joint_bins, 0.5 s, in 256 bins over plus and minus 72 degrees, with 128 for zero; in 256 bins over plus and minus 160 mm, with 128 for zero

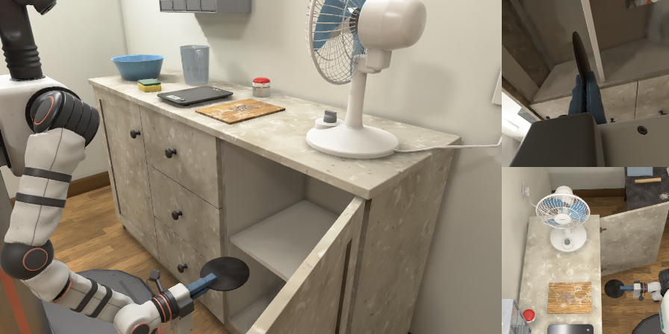R joints -39 17 77 14 52 95, 281 -328 457, 100 0 0, 0 0 -100, 4. Torso joints 467. Camera -115 -923 1096, 61 68 -41, 75 -67 0

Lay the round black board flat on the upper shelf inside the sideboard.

136 128 127 127 121 129 0 128
